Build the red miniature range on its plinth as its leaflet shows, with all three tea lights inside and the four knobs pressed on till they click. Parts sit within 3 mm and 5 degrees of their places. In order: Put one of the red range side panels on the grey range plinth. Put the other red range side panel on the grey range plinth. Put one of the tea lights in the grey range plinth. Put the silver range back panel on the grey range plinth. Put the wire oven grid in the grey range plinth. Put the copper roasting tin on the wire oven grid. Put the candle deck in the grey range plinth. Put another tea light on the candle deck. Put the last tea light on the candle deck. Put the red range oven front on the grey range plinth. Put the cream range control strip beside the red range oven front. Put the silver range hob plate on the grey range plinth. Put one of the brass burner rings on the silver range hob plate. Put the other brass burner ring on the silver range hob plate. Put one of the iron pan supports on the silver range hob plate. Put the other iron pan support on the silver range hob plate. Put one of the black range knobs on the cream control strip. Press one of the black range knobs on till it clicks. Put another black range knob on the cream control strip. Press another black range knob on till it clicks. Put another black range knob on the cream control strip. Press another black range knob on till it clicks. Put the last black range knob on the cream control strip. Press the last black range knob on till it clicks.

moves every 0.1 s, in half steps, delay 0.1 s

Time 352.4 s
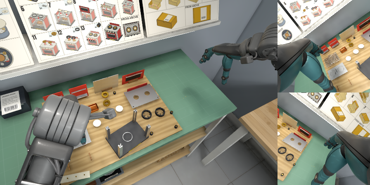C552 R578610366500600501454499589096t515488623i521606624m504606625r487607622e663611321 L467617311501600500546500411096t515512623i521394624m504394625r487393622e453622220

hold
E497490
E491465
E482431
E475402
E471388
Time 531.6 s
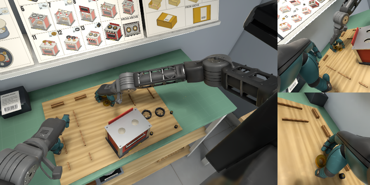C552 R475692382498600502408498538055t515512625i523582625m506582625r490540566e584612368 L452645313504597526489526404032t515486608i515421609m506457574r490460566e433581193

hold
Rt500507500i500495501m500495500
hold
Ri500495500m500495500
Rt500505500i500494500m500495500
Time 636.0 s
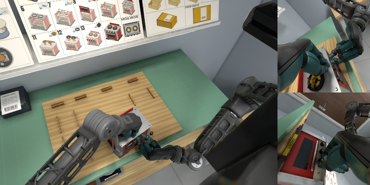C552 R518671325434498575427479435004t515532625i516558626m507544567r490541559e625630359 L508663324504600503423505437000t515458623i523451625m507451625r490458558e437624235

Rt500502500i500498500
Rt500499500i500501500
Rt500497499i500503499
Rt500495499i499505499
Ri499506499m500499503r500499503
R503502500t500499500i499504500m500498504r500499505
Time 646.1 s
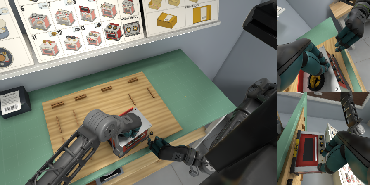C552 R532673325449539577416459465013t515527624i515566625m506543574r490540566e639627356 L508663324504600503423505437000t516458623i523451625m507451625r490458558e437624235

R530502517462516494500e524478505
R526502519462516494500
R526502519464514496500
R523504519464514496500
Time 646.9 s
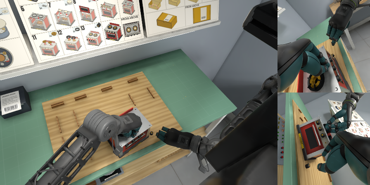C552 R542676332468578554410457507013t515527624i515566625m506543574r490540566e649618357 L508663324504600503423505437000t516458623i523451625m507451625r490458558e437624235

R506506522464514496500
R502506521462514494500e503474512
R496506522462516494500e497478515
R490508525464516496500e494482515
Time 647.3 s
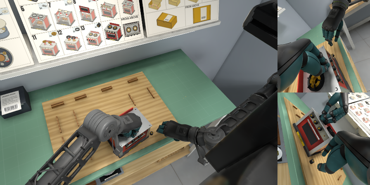C552 R542678336475591534410465527013t515527624i515566625m506543574r490540566e650613360 L508663324504600503423505437000t516458623i523451625m507451625r490458558e437624235

R482510524464514496500e489488515
R480510525462514494500e485488517
R478510523461514496500e483488517
R478514523464514496500
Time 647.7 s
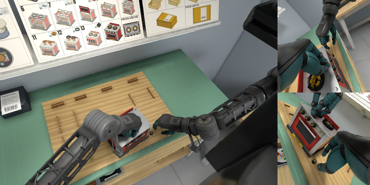C552 R538680340480597511413477544013t515527624i515566625m506543574r490540566e647610363 L508663324504600503423505437000t516458623i523450625m507451625r490458558e437624235

R479516522466514495500
R482522514475510497500
R490526507486506499500
R497520500
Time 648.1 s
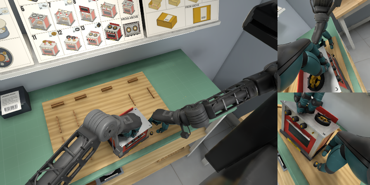C552 R534684343483598492417490554013t515527624i515566625m506543574r490540566e644610365 L508663325504600503423505437000t516458623i523450625m507451625r490458558e437624235

hold
hold
hold
hold
R503514500500500497500
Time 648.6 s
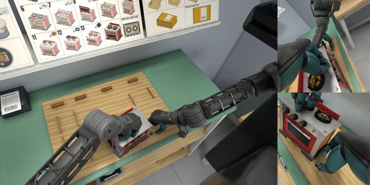C552 R533686343482598491417490555013t515527624i515566625m506543574r490540566e643611365 L508663325504600503423505437000t516458623i523450625m507451625r490458558e437624235

R503528500
R501530498
R501524498
R500520497
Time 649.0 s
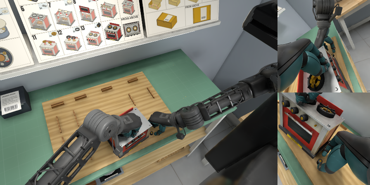C552 R533691343484598491417491555013t515527624i515566625m506543574r490540566e642613364 L508663325504600503423505437000t516458623i523450625m507451625r490458558e437624235

R501518498
R501512498
hold
Rt501505500i500497500
hold
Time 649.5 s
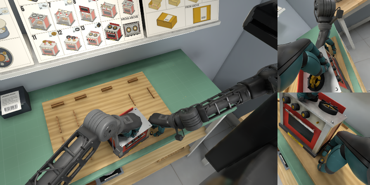C552 R532692343484598491417491555013t514527624i515566625m506543574r490540566e641614364 L508663325504600503423505437000t516458623i523451625m507451625r490458558e437624235

hold
Rt501506500i500497501
hold
Rt500506500i500495500
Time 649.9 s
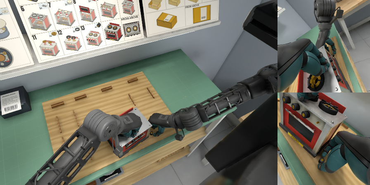C552 R532692343484598491417492555009t515529625i515563626m506543574r490540566e641614364 L508663325504600503423505437000t516458623i523451625m507451625r490458558e437624235

Rt501507500i501493500
Rt501507500i501494500
Rt500504499i500498499
Rt501508497i501494497r500500499
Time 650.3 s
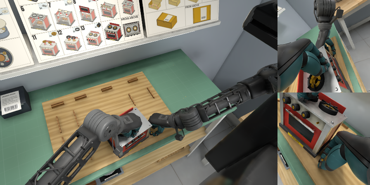C552 R532692343484598491417492555004t515531626i516558627m506543574r490540566e641614364 L508663325504600503423505437000t516458623i523451625m507451625r490458558e437624235

Rt501509497i501493497m501500497r500500497
Ri501494498
Rm500500497r500500497
Rm500500497r500500497
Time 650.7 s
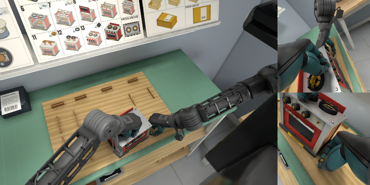C552 R532692343484598491417492555004t515531625i516557625m507543571r490540563e641614364 L508663325504600503423505437000t516458623i523451625m507451625r490458558e437624235

R503506500m500500497
R503504500
R503498500m500501498r500501499
R503492500
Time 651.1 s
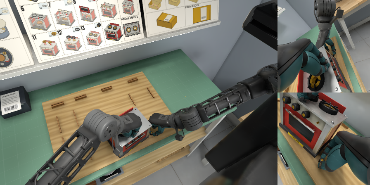C552 R532692343484598491417492555004t515532625i516557625m507543568r490540560e641614364 L508663325504600503423505437000t516458623i523450625m507451625r490458558e437624235

R503488500t501508498i500496499r500501499
Rt501507498
hold
Rm500499501r500500501
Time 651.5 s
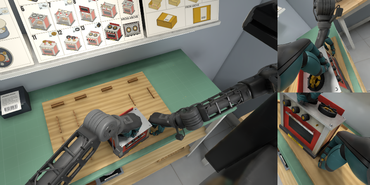C552 R532691343484598491417491555004t515533625i516558626m507544567r490541559e642614364 L508663325504600503423505437000t516458623i523450625m507451625r490458558e437624235

hold
R507494500
R510480500504498501500e508486503
R515472496512496504500e516486499
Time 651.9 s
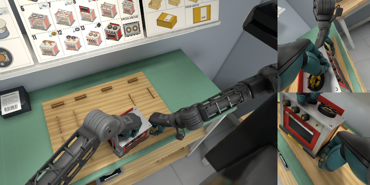C552 R533690343483598491417491555003t515533624i516559626m507543568r490541560e643613364 L508663325504600503423505437000t516458623i523450625m507451625r490458558e437624235

R521476488522492507500e521494491
R527484480529490508500
R530486480532488511500
R528488478533488512500
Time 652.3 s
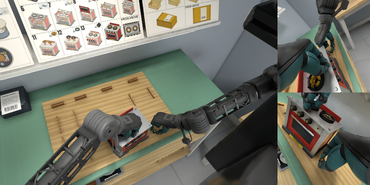C552 R536685341478597506415478547003t515533624i516559626m507543568r490541560e648612361 L508663325504600503423505437000t516458623i523450625m507451625r490458558e437624235

R531490478536488512500
R527490477536488512500
R524490480536488512500
R520490480535488513500e511508488
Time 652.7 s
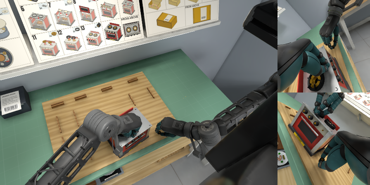C552 R541682337469591528414461532003t515533624i516559626m507543568r490541560e653614357 L508663325504600503423505437000t516458623i523450625m507451625r490458558e437624235

R514490481535488513500
R509490481536488512500
R504492481535488510500
R500492483535488510500
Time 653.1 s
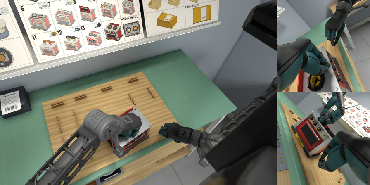C552 R543679334458578546416447513003t515533624i516559626m507543568r490541560e654617355 L508663325504600503423505437000t516458623i523450625m507451625r490458558e437624235

R497494483535488513500
R492492484535488513500
R489494482536486512500
R485492484536486512500
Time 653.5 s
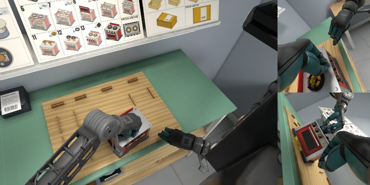C552 R541677331448561560421439492003t515533624i516559626m507543568r490541560e651621353 L508663325504600503423505437000t516458623i523450625m507451625r490458558e437624235

R482494484533488512500t500505499i501494498
R479494487533488512500e470520503
R478494489535488510500e468518506
R475494490536488512500
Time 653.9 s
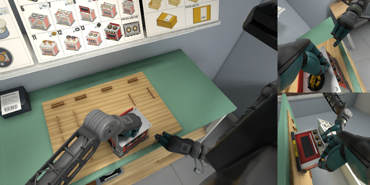C552 R536674328437540567428438470004t514532625i516558625m507543568r490541560e646625354 L508663325504600503423505437000t516458623i523450625m507451625r490458558e437624235

R477494488535488513500
R478494489533488512500
R478496493530490510500
R479498502522492507500
